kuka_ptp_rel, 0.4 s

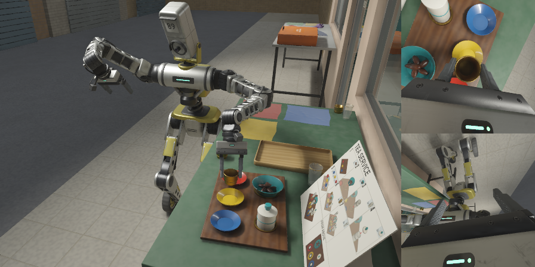R joints -46 142 52 81 153 -112 40, 369 -217 265, -57 17 -81, -10 -98 -14, 110. L joints 92 47 -88 65 -108 68 36, 648 382 104, 48 13 -86, 26 -97 0, 54. Torso joints 290. Base. Camera 1588 563 755, -85 -27 -45, -30 95 0

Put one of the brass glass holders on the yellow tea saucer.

L: PTP_REL {A1 -1.91, A2 -6.28, A3 0.70, A4 -12.96, A5 1.60, A6 -3.29, A7 -6.59}
L: GRIP(50.2)
